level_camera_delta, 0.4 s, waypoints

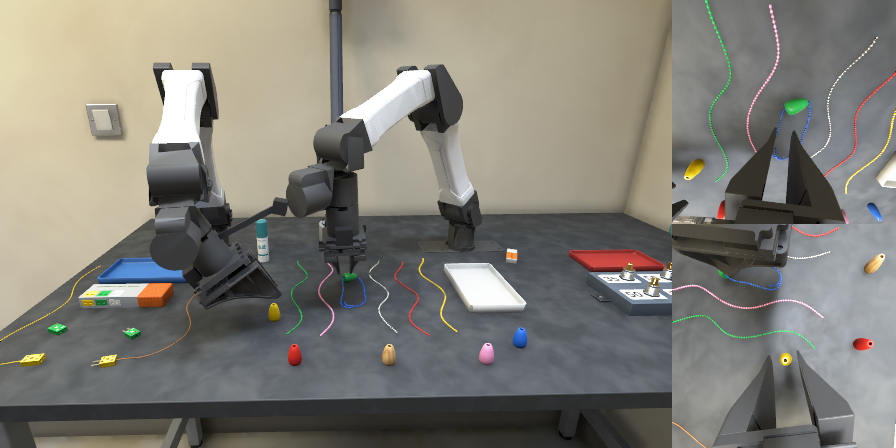R -107 316 584, 48 87 13, 36 -6 -93, 32. L 14 333 692, 5 100 0, 100 -5 2, 20. Camera 378, 0 33 94, 100 1 0

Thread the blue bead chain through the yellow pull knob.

R498547500500500500500 L496532496500500500500
